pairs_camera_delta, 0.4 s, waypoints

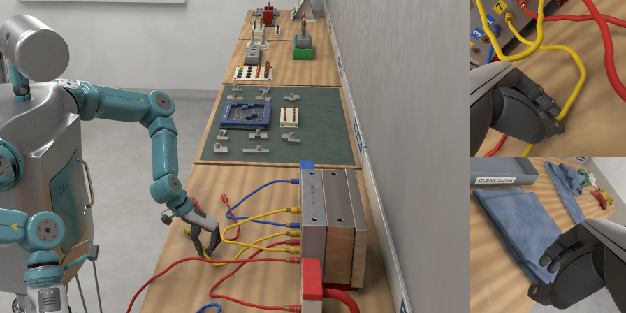R -291 349 1068, 0 92 40, 26 38 -89, 27, tips 15 26 124, 21 68 125, 4 68 125. L -84 270 1813, 0 92 40, -100 4 -9, 4, tips 16 -35 125, 22 -54 126, 5 -54 125. Base. Camera 981, 0 -92 -40

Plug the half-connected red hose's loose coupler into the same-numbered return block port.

R: position x=+0 y=+0 z=+0 | L: position x=+0 y=+1 z=+1 rotation rx=+0.0 ry=+0.4 rz=+0.2 grip=+51 thumb thumb_x=-1 thumb_y=+21 thumb_z=-1 index index_x=-2 index_y=-33 index_z=-3 middle middle_x=-1 middle_y=-25 middle_z=+0 | base forward=+0 left=+0 turn_left=+0.0
